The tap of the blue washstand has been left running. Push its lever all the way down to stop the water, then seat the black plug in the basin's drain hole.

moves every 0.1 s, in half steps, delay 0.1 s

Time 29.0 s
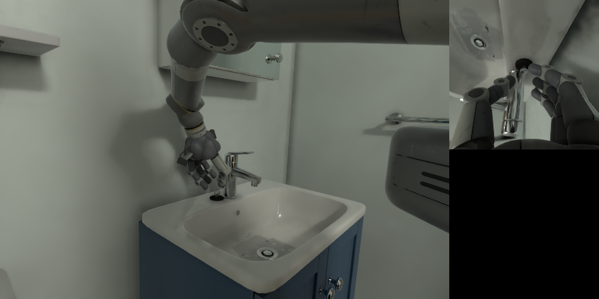C509 R490559460529588537421500562034t500470676i530515674m500528678r470528678e497469344

Ri500486493
Ri500487493
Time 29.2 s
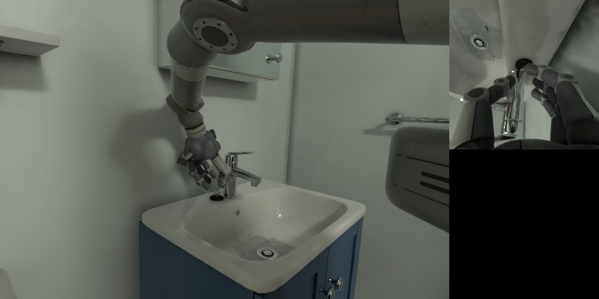C509 R490559460529588537421500562034t500470676i530506671m500528678r470528678e497469344

Ri500487492
Ri500488492
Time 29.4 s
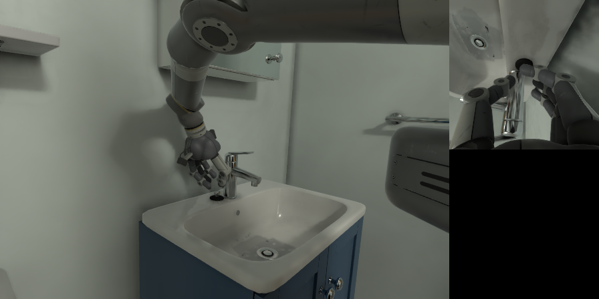C509 R490559460529588537421500562034t500470676i530499667m500528678r470528678e497469344

Ri500488491
Ri500490492
